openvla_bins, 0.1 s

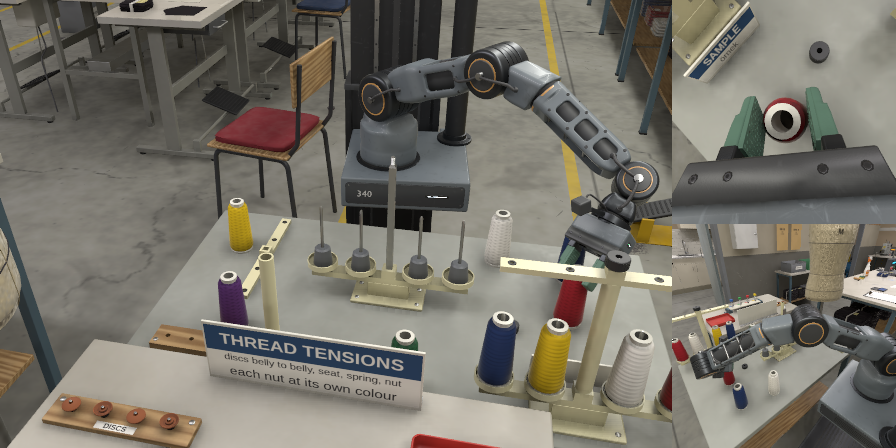R 421 90 1112, -54 84 0, -63 -40 66, 42. Camera 1566, -2 -85 -53

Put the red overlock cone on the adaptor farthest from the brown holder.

121 113 120 128 128 128 105
